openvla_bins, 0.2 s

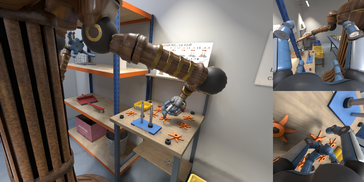R 247 198 970, -49 83 27, -55 -54 63, 5, tips 0 23 146, 47 1 179, 0 47 179, 27 1 110. L -404 -345 940, 73 17 -66, -50 -52 -69, 195, tips 0 110 179, 110 0 179, 0 -110 179, -110 0 179. Base. Camera 495, 4 -96 -28

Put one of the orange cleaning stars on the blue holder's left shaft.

141 125 144 129 128 128 3 128 128 128 128 128 128 128 128 128 128 128 128 128 128 128 128 128 128 255 128 128 128 128 128 128 128 128 128 128 128 128 128 128 128
